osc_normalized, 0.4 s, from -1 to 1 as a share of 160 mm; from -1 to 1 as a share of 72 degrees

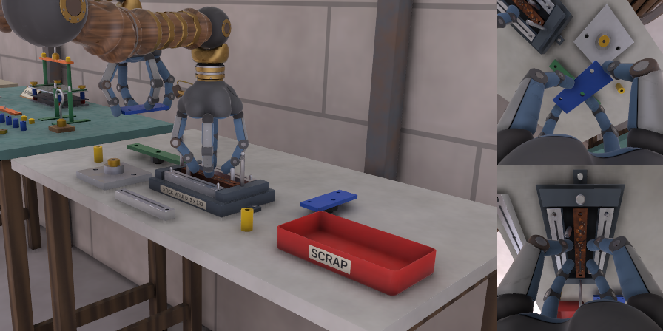R 579 -105 66, 0 -1 -100, 71 -70 0, 44, tips 0 -32 179, 31 0 179, 0 32 179, -32 0 179. L 588 160 153, 0 -18 -98, -100 -1 0, 118, tips 0 68 179, 28 0 171, 0 -70 179, -29 0 171. Camera -178 -999 392, 67 69 -27, 72 -69 2

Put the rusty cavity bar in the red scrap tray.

[0.000, 0.004, -0.123, 0.004, 0.004, 0.000, 0.74, 0.000, 0.073, -0.002, -0.059, 0.000, -0.001, 0.000, -0.056, 0.002, 0.023, -0.003, -0.004, 0.000, 0.000, 0.000, 0.000, 0.000, 0.000, -0.06, 0.000, 0.000, 0.000, 0.000, 0.000, 0.000, 0.000, 0.000, 0.000, 0.000, 0.000, 0.000]
